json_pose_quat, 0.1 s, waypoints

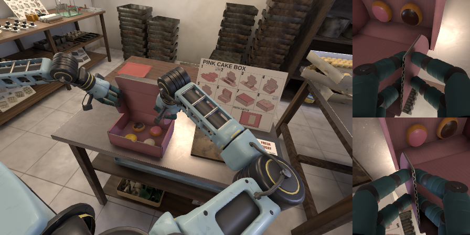R 556 -110 1031, 46 23 -86, 2 96 27, 0, tips 18 -8 131, 19 7 131, -19 8 131, -19 -6 130. L 543 100 1027, 54 -32 -78, 6 94 -35, 0, tips 18 6 130, 19 -8 131, -19 -8 132, -19 6 129. Base. Camera 76 -277 1447, 73 19 -66, 32 -94 8
{"right": {"position": [0.556, -0.110, 1.031], "rotation": [0.234, 0.043, 0.963, 0.130], "gripper": 0.000, "thumb": [0.018, -0.008, 0.131], "index": [0.019, 0.007, 0.131], "middle": [-0.019, 0.008, 0.131], "ring": [-0.019, -0.006, 0.130]}, "left": {"position": [0.543, 0.100, 1.027], "rotation": [0.281, -0.022, 0.943, -0.177], "gripper": 0.000, "thumb": [0.018, 0.006, 0.130], "index": [0.019, -0.008, 0.131], "middle": [-0.019, -0.008, 0.132], "ring": [-0.019, 0.006, 0.129]}, "base": [0.000, 0.000, 0.000]}

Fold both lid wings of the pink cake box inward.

{"right": {"position": [0.534, -0.110, 1.014], "rotation": [0.279, 0.022, 0.942, 0.187], "thumb": [0.019, 0.001, 0.127], "index": [0.019, -0.005, 0.125], "middle": [-0.019, -0.006, 0.124], "ring": [-0.019, 0.003, 0.126]}, "left": {"position": [0.524, 0.101, 1.001], "rotation": [0.325, 0.008, 0.918, -0.227], "thumb": [0.018, -0.001, 0.126], "index": [0.019, 0.004, 0.125], "middle": [-0.019, 0.009, 0.124], "ring": [-0.019, -0.001, 0.126]}}
